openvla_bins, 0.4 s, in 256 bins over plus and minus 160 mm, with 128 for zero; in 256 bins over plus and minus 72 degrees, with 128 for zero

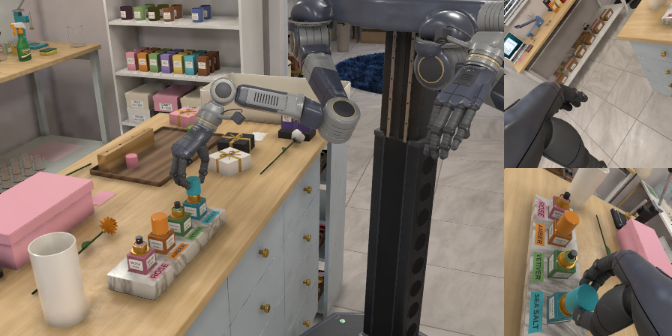R -149 33 1422, 2 92 39, -79 26 -56, 29, tips 15 24 124, 24 68 125, 5 68 125, -10 43 56, -22 42 51. L 363 -50 1040, 3 91 41, 75 -29 59, 96, tips 15 12 123, 21 -106 124, 4 -106 125, -13 -107 122, -28 -104 102. Base. Camera 737, -3 -91 -40

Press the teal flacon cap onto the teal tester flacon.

128 133 129 128 128 128 38 128 128 128 128 128 128 128 128 128 128 128 128 128 128 128 128 128 128 128 128 128 255 128 128 128 128 128 128 128 128 128 128 128 128 128 128 128 128 128 128
